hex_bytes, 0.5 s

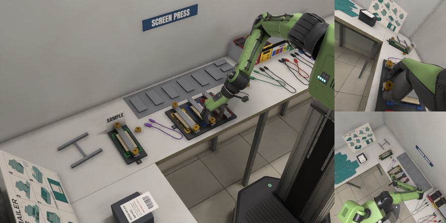R 199 1077 1045, 0 100 0, -97 0 -24, 35, tips 16 21 125, 23 72 125, 7 72 125, -10 40 66. Base. Camera 1128, 0 70 71, 100 1 0

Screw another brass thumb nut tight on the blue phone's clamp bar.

7F88048057DC808119A43800800800800800800800800800800800800800800800
